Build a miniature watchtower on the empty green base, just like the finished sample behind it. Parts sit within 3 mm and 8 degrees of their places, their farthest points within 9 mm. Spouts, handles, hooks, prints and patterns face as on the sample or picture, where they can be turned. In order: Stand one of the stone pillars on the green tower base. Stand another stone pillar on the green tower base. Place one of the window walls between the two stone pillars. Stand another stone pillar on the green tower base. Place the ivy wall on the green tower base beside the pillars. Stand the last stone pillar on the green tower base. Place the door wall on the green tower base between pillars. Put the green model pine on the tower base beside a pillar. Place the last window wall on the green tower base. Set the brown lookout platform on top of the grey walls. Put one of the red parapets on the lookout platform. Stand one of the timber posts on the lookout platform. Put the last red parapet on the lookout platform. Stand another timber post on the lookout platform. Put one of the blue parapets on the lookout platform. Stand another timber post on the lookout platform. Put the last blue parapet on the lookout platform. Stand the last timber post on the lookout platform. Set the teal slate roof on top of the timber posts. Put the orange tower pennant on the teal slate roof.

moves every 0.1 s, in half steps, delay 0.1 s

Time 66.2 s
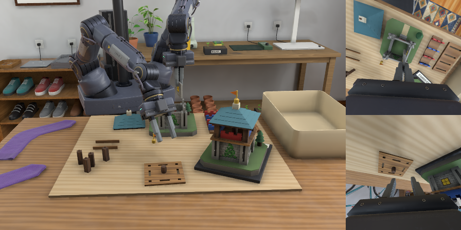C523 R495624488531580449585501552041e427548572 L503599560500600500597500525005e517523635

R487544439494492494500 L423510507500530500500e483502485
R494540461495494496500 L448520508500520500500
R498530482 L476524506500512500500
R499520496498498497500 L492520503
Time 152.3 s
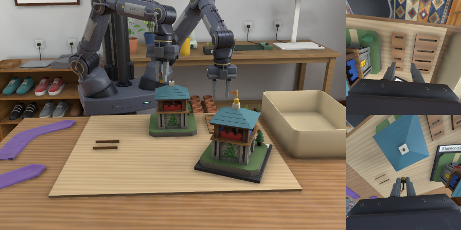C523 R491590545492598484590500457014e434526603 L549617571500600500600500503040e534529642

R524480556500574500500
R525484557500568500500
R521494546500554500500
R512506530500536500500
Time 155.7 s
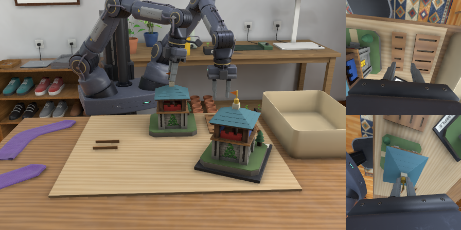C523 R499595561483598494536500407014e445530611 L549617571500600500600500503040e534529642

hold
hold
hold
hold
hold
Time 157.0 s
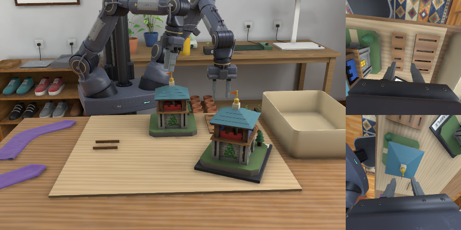C523 R495584560483598494537500407041e442528610 L549617571500600500600500503040e534529642

R404520462
R401524462
R409526466
R426528474
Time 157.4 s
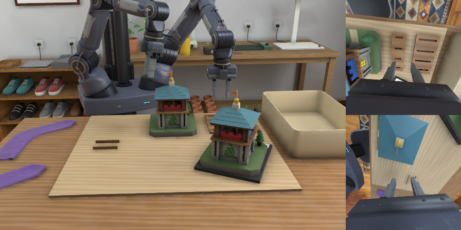C523 R475588552483598494536500407041e430521610 L549617571500600500600500503040e534529642

R451526484
R470524491
R485518495
R494512499
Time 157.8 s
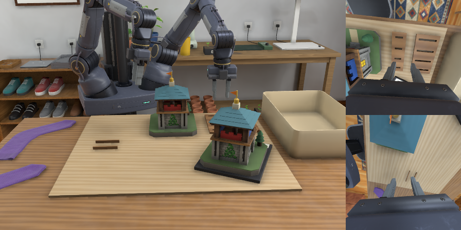C523 R466593548483598494536501407041e424519608 L549617571500600500600500503040e534529642

R498508501
hold
hold
hold
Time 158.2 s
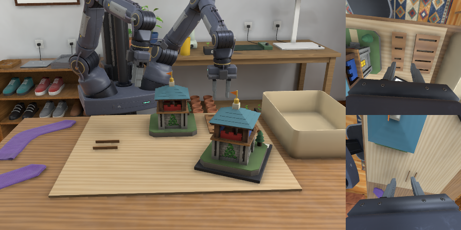C523 R466594548483598494536500407041e424519608 L549617571500600500600500503040e534529642

hold
hold
hold
hold
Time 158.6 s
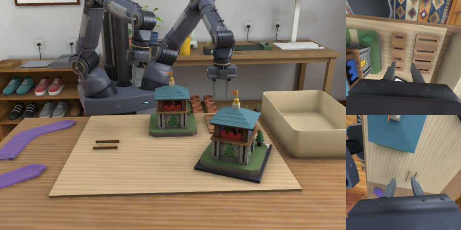C523 R466594548483598494536500407041e424519608 L549617571500600500600500503040e534529642

hold
hold
hold
hold
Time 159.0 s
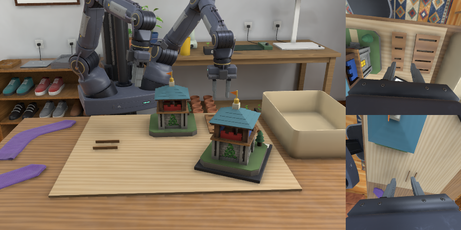C523 R466594548483598494536500407041e424519608 L549617571500600500600500503040e534529642

done
